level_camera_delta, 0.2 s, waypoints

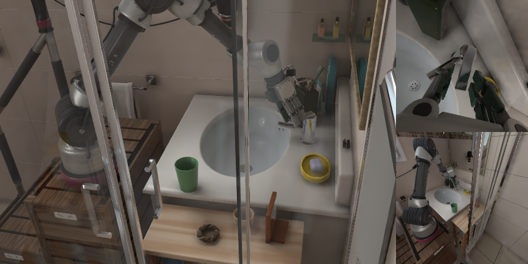R 261 760 1235, 41 91 -3, 42 -22 -88, 43. Camera 878, -4 54 84, 100 7 0

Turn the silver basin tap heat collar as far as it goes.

R504510499502504499476
